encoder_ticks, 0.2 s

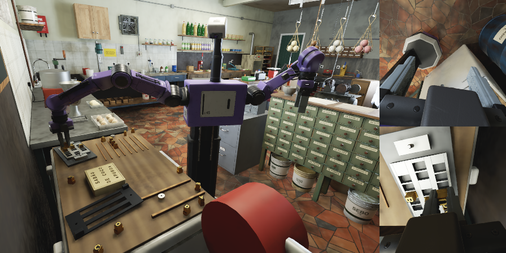R joints 146 55 -79 63 48 -73 -112, 133 -807 94, 0 0 -100, 58 -82 0, 17. L joints 170 56 36 112 -10 -118 138, 400 290 338, 1 0 -100, 87 -50 1, 94. Torso joints 755. Base. Camera 1165 -367 562, -92 19 -36, 19 98 3
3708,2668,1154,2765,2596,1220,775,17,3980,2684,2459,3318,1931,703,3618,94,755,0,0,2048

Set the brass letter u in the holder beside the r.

3705,2671,1157,2765,2594,1225,773,0,3980,2684,2459,3318,1931,703,3618,94,755,0,0,2048
